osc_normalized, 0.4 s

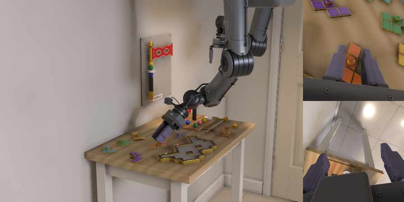R 364 -479 1007, 2 8 -100, -85 -53 -6, 94. L 325 257 798, 41 61 -67, 83 -56 0, 30. Base. Camera -472 1593 1333, 51 -83 -24, -85 -52 -1

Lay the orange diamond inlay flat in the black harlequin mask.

[0.000, 0.000, 0.000, 0.000, 0.000, 0.000, -1.00, 0.002, 0.001, -0.065, 0.000, 0.000, 0.000, 0.37, 0.000, 0.000, 0.000]
